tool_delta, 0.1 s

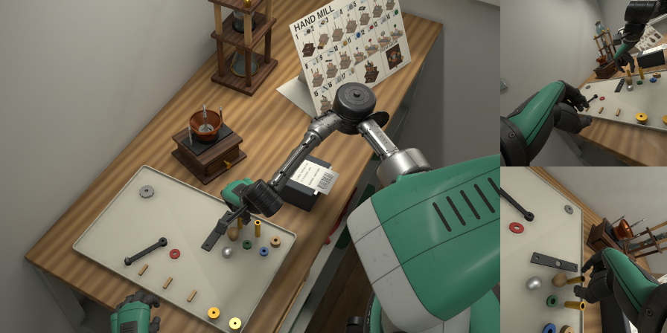R -35 1091 729, 10 99 9, -61 -1 79, 18, tips 15 24 124, 15 70 126, 7 44 74, -10 40 66, -21 39 59. L -201 1035 453, 13 83 54, 20 51 -84, 16, tips 15 -32 124, 21 -62 125, 4 -62 125, -13 -63 122, -28 -65 109. Base. Camera 2004, -1 78 63, 100 1 0

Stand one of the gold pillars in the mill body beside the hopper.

R500500500500500500492t500505500i500493500m500500499r500500500l500500500 L500500500500500500501t500500500i500500500m500499500r500499500l500501500 B500500500
